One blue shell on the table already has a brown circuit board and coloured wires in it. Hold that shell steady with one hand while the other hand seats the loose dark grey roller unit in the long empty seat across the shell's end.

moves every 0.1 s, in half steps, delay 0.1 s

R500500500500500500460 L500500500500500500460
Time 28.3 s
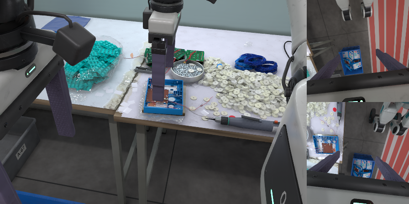C540 R506601389500600500480500402128e576543414 L463583312500600500480500402128e485528241

R499500502500506500460 L502502504503500499460
R500498504497514501460 L505504512505500499460
R501496510496528500460 L509508524513500498460
R501496517495544501460 L517512538520500498460
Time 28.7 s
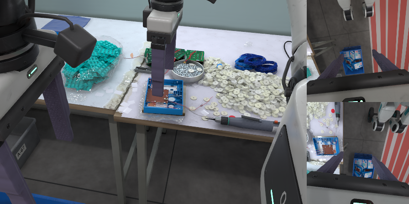C540 R506600389500600499472499404092e576543414 L464584314501600503480503402092e485528240

R498494522493558500460 L520516552528498496464
R498492527490570501460 L524520565534498494500
R499490530490576501460 L528522575538498495500
R500490531490578501460 L532524579542498492500e480526474
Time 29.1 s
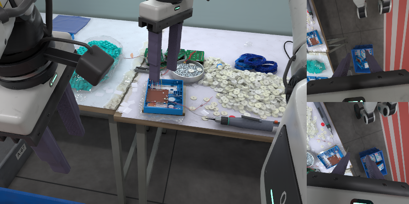C540 R506599394498600494437494423056e579546415 L468587324503598522482522404052e481531236

R499490530490578501466 L534522580545498492500
R497492528490578501500 L534522580545498494500
R499492530491578499500 L533520582545498494500
R499492532491578499500 L532520579544498493500
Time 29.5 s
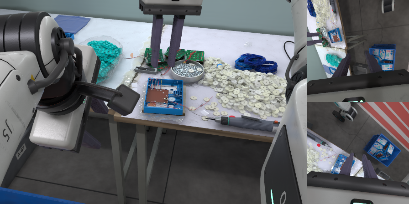C540 R506597401490599488403488480021e583551416 L477593344507583555485556418052e477538232

R498490531490578501500 L532520579544498493500
R498490531490578501500 L532518579545498494500e487536511
R497492533490578501500e521488492 L532518579545498494500e492526521
R498490534492578502500 L530518578544498493500e503506539
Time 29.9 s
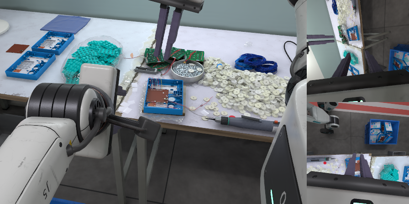C540 R505595408483598489409489540014e587554416 L484597362510560580490580441052e473547233

R499490530493570500500 L537516571539500493500
R499494525493558500500 L532514556534500494500e554424581
R500496523493550500500 L518510543530500497500e546456576
R500492523495554501500 L508508549530496497500e521508566
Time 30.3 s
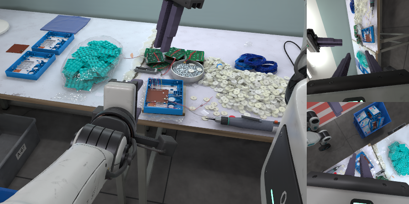C540 R505593415478597493440492580014e591550414 L491600376512535593495594465052e479540246

R498492527492566502500 L519512558534496494500e497558559
R499492530492570502500 L525512557535498495500e483590548
R499492530492562502500 L520510549530498497500e481600533
R500494523495550501500 L515508537523498497500e487588522
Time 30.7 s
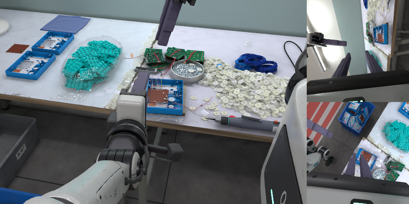C540 R505591421474597499485497599014e594545411 L495602388512511599499599490052e479550259

R501496514496534500500 L512506523515498498500e493562512
R499496509497520501500 L506502513510500499500e497536505
Le499516502
L502502501500500500500
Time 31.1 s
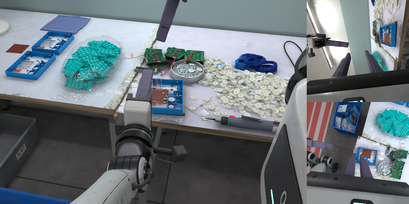C540 R505590424474597502508500600014e594542409 L497603392511500599500600500052e477565262

hold
hold
R500502500 L500502500
R500510500e500508500 L500508500e500510500
R500520500e500518500 L500520500e498522499
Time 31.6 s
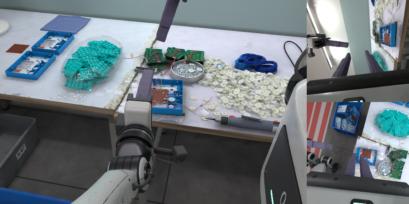C540 R505590424474597502508500600014e594542409 L497604392511500599500600500052e477565262

R500530500e500530500 L500530500e500532500
R500540500e500538500 L500538500e500538500
R500548500e502544501 L500548500e499546502
R500546500e502542501 L500548500e499544502
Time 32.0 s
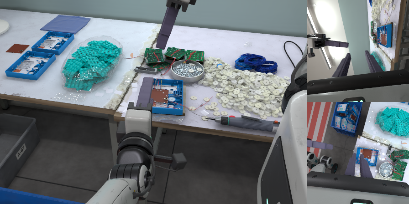C540 R505597424474597502507500600014e595548409 L497610392511500599500600500052e477572262

R500542500e500538500 L500542500e500540500
R500538500e500538500 L500538500e500538500
R500540500e500538500 L500538500e500538500
R500538500e500538500 L500536500e500538500
